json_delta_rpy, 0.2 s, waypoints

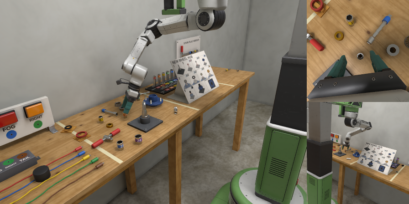R 676 308 62, 27 36 -89, 80 -60 0, 71. Base. Camera -145 1046 567, 58 -71 -40, -78 -62 -5

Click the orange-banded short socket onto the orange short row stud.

{"arm": {"position": {"x": 10.8, "y": 4.5, "z": -16.0}, "rotation": {"roll": -3.9, "pitch": 3.1, "yaw": -1.6}, "grip": 0.38}, "base": {"forward": -0.1, "left": 0.0, "turn_left": 0.0}}
